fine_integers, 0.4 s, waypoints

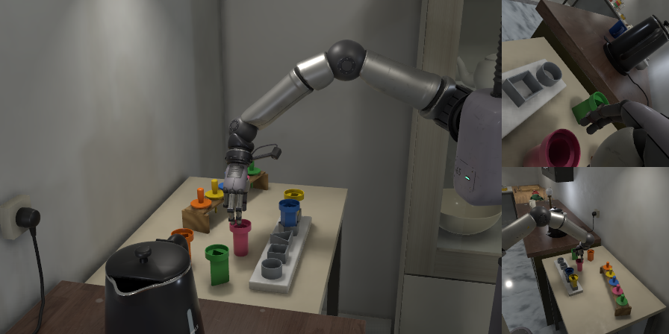R 572 -178 106, 0 0 -100, 32 95 0, 62, tips 13 2 104, 20 76 105, 5 76 105, -8 34 55. Base. Camera 651 1008 658, -8 -94 -34, -100 10 -2
57182,-17828,10564,-5135,-30972,13,6158,1284,197,10430,1985,7620,10523,503,7609,10531,-814,3371,5544,0,0,0

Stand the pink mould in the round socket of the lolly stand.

57286,-17759,9151,-5181,-31022,17,6224,1292,209,10429,1983,7670,10522,499,7629,10532,-814,3371,5554,-7,-16,1
